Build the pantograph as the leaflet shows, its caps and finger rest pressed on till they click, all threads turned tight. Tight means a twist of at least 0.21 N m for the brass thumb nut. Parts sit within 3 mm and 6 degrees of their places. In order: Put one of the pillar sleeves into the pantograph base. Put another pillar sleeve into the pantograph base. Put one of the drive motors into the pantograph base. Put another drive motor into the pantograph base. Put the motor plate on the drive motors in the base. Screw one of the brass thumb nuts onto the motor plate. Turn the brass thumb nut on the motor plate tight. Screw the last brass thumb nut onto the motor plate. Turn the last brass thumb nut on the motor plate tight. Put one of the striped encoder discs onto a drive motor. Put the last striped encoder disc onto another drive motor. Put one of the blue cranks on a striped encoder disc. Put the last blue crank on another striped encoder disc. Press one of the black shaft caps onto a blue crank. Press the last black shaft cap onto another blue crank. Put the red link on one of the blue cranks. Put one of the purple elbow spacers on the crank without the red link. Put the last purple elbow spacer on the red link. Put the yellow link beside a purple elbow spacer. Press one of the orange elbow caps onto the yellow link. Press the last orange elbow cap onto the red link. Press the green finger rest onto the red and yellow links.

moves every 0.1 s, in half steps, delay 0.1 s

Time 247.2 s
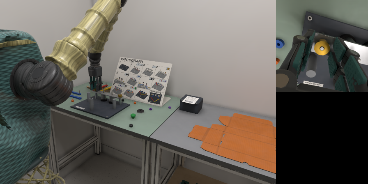C521 R432618591501600499585499448037e474479514

R498502498500398502500e561544497
R498500500500398502500
R500500500500396500500e552544496
R500500500500396500500
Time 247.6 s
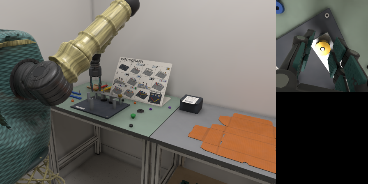C521 R432618591501600500595499532037e487488513

R498500498500396500500e547546498
R498500500500398500500
R500500500498396502500
R498500500498396502500e534540496
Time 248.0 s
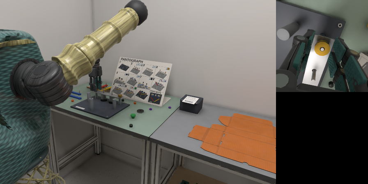C521 R432619591501600500544500590037e497498512

R500502500500396500500e534544496
R500500500500396500500
R500500500500396502500e526536498
R498500500500396502500e526536498
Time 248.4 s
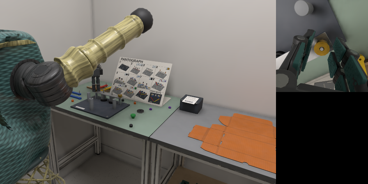C521 R432618591500600499467501594037e504506512

R500502498500398500500
R500500498500398500500e518532498
R498498500500396502500
R498500500500396502500e518532498
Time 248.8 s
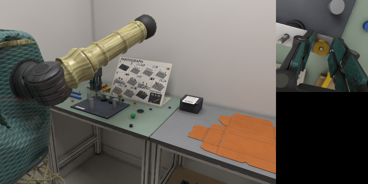C521 R432618591500600499410501544037e509513511

R500500500500396500500
R500502500500396500500e513528501
R500500500500406500500
R500500500500420500500e512522497
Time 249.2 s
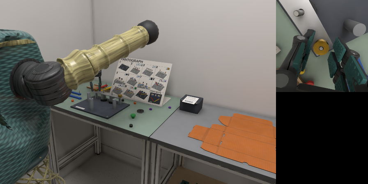C521 R432619591500600499405500469037e512519511

R498500498500444500500
R498500500500474500500
hold
hold
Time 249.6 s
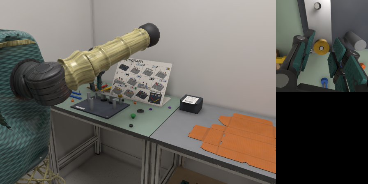C521 R432619591501600499421500439037e513523511

R500500500500502500463
hold
hold
hold
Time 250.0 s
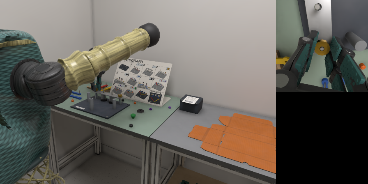C521 R432619591501600499421500439025e513522511

hold
hold
R498500498500528500500
R496500499500558500500e494488501
R496500499500582500500
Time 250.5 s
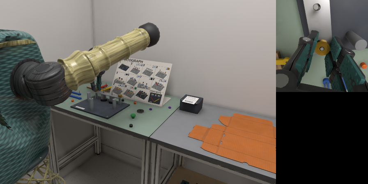C521 R432619591501600499416500446024e513522511

R496500499500596500500e490478500
R496500499500604500500
R496500499500606500500e486474501
R496500499500604500500
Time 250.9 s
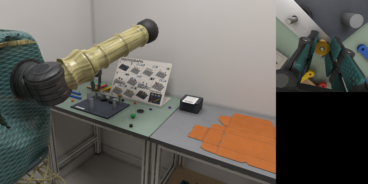C521 R432619591500600499401500511024e510517511

R496500499500604498500e484472502
R496500499500604498500
R496500499500606498500e480468502
R496500499500606498500
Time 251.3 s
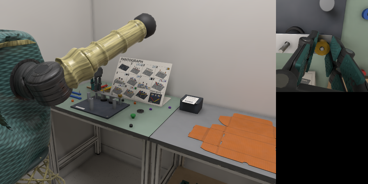C521 R432619591500600500430500571024e507511511

R496500501500606500500e474464504
R496500501500604498500
R496500501500604498500e468462505
R496500501500604500500
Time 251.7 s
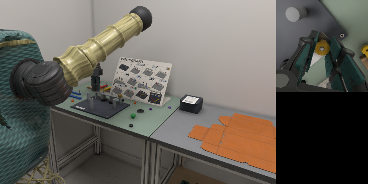C521 R432619591500600500511500599024e502503512

R498500500500606500500e464462504
R498500500500604500500
R498500500500606498500e456458504
R498500500500604498500
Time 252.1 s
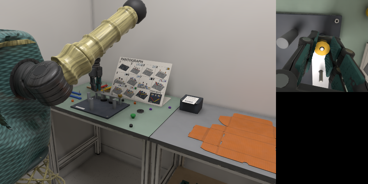C521 R432619591500600500578500563024e494494512

R498500500500604498500e448456506
R498500500500604498500
R498500500500604498500e438456506
R498500500500604498500
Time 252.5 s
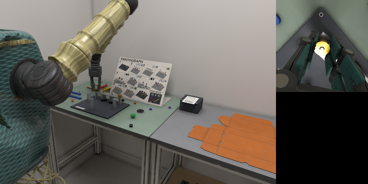C521 R432619591500600500599500489024e484485513

R498500500500604498500e430458506
R498500500500604498500
R498500500500604498500e423464505
R498500500499604496500
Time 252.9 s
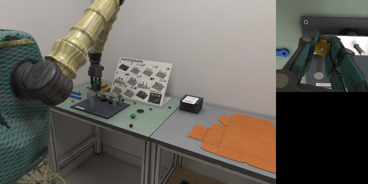C521 R432619591500600500570500429024e470477514

R498500500499602496500e419472506
R500500500500602498500
R500500500500602498500
R500500500500604498500e415482507
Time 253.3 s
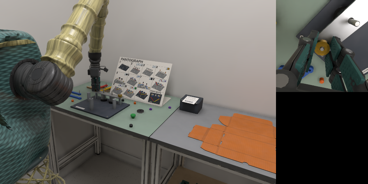C521 R432619591500600500490500401024e454470515

R500500500500602498500
R500500500500588498500
R500500500500570498500e444496505
R500500500498540498500
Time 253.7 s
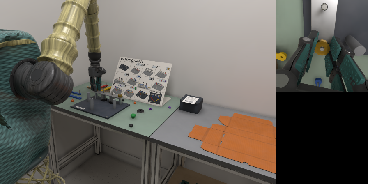C521 R432619591500600500426500433024e437467516

R500500500500516498500
R500500500500492500500
hold
hold
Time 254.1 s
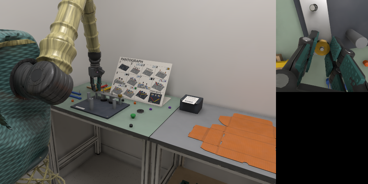C521 R432619591500600499416500445024e434467516

hold
hold
R500500500500500500500
R500500500500502500500
hold
hold
R500500500500504500500
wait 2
R500500500500504500516
hold
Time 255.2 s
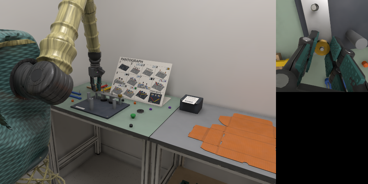C521 R432619591500600499417500444024e434467516

hold
hold
hold
hold
R500484500
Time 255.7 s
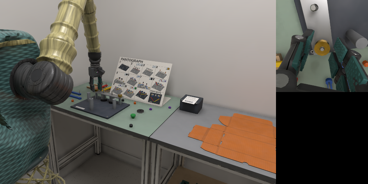C521 R432619591500600499416500446040e434467516

R496468499500496500500
R478462495500476500500
R457468489500454500520
R437482485500436500500e515488484
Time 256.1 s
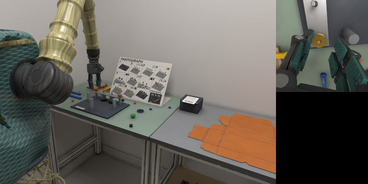C521 R429613590500600499423500436040e434464513

R422498481500424502500
R417510480500418502500
R416516480500418500500
R414518481500416500500e508518519
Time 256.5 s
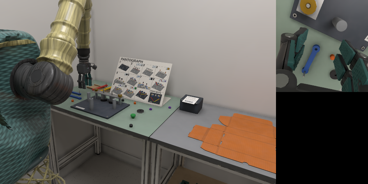C521 R412613586500600500471500404060e436463511

R417518480498418500500e515522521
R420520481498418502500e511524522
R417522480500418502500e504526526
R417522480500418502500e502528528
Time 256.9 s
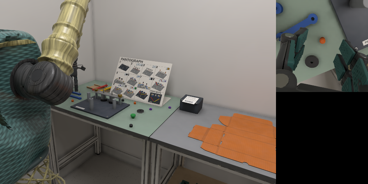C521 R397616582501600499525499403060e436467516

R420526481500422502500e497534531
R427536484500432502500e490538535
R437542485500448500500e481538535
R459542489500470500500e479532527
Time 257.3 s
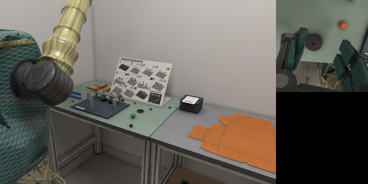C521 R378624578500600500578500437060e435474522

R485534495e484522518
R498518498e494510510
R502506500e498502502
hold
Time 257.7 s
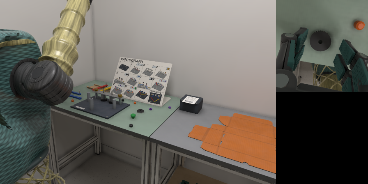C521 R374630577500600500583499444060e431479527

hold
R498504500
R496510501
R496520501
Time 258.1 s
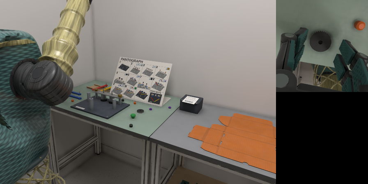C521 R374631577500600500582500443060e431479527

R496526501500502500500
R498524500
R500516500
hold
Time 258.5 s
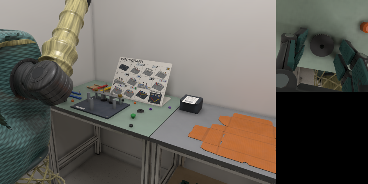C521 R373636577500600500582500443060e428482529

hold
R500498500500500500460
R500500500500500500460
R500500500500500500460
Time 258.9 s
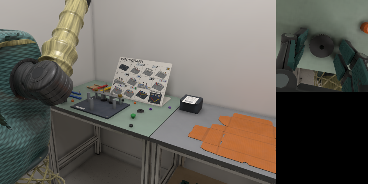C521 R373636577500600500582500443054e428482530

R500500500500500500460
R500500500500500500490
R500500500500500500490
R500500500500500500490
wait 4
R500484500
R504466501
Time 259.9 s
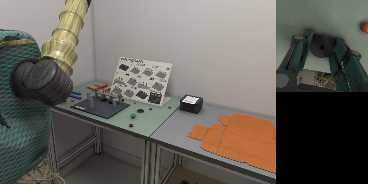C521 R373636577500600500582500443041e428482530

R527448502
R556438502e571468468
R583438506
R602446508
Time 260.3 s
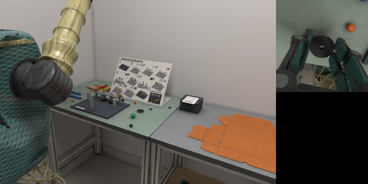C521 R377628578500600500582500443041e436476524

R608456508e597482460
R610460508e597488458
R612462507
R612460507
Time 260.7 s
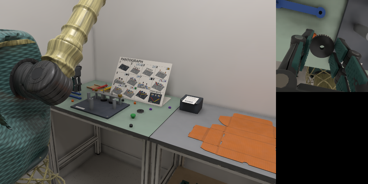C521 R399616579500600500582500443041e457472515

R610460508e584494452
R611462510
R613470509
R605478509e569508460
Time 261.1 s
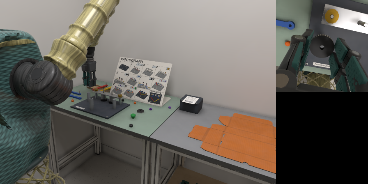C521 R427607581500600500582500443041e476470504

R581496506e552516476
R556516504e529516493
R525530503e510516508
R506532501e499512515
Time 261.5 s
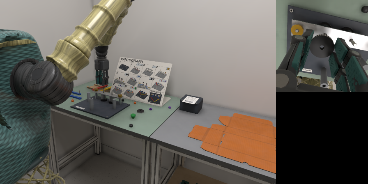C521 R445605582500600500582500443041e488473498

R500520500500500500500e494506512
Re497502505
hold
hold
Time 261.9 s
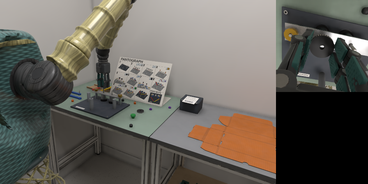C521 R447610583500600499582500443041e487475500

R498500500
R498504500
R498508498
R498510500
R500510500
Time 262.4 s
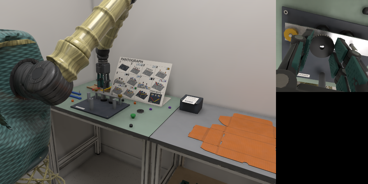C521 R446611583500600500582500443041e487475501

R500510500
R500510498
R500510498
R500512500
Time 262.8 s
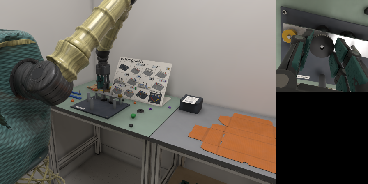C521 R446613582500600500582500443041e487476502

R500512500
R500510500
R498510500
R498510500
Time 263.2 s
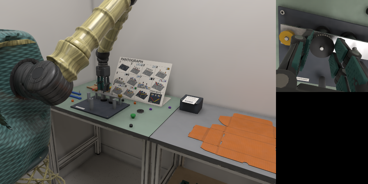C521 R446616582500600500582500443041e486477503

R500510500
R500510500
R498510500
R498510500
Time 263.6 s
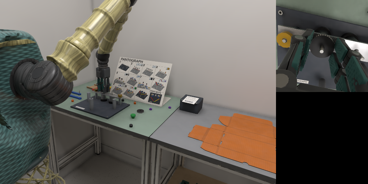C521 R446618582500600499582500443041e486478505

Re505506503
hold
hold
hold
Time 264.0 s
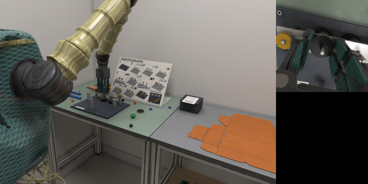C521 R446619583500600500582500443041e486479505

R500502500500500500515
hold
hold
hold
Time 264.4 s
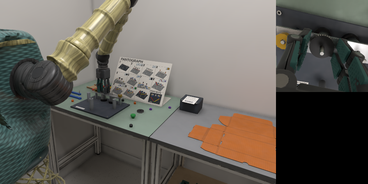C521 R446620582500600499582500443049e486479505

hold
hold
R500484500
R500464498
R507446494
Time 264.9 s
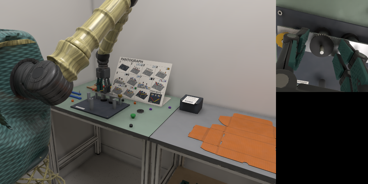C521 R446617583500600500582500443056e487478505

R522438487500500500504e522476454
R551454470e542482439
R580476453e554488432
R595498442e562498431
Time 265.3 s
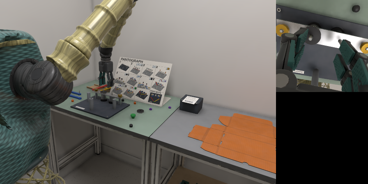C521 R452607579500600500582500443060e491473495

R599512439e563504433
R599522439e561510435
R599522441e557512436
R601524438e555516434
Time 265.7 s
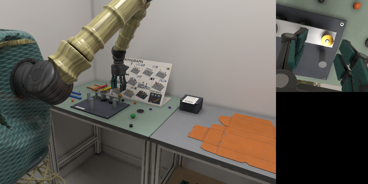C521 R476609565499600500582501443060e505474480

R601526438e552518433
R597530441500500498500e549522436
R594538444e547526444
R579554451e540530466
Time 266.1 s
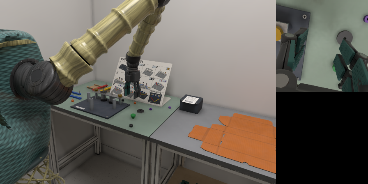C521 R497616552499600500582501443060e517478465

R560566464e528532489
R532560480e516526509
R511542493e506516517
R500518500
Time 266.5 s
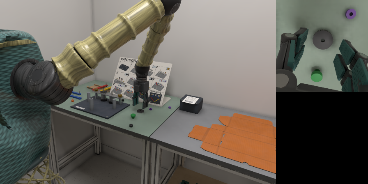C521 R509628545499600500582500443060e524485460

hold
hold
hold
R500512500
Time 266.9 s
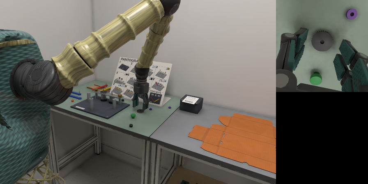C521 R509630545500600500582500443060e524486462

R500522500
R500526500
R500524500
R500516500
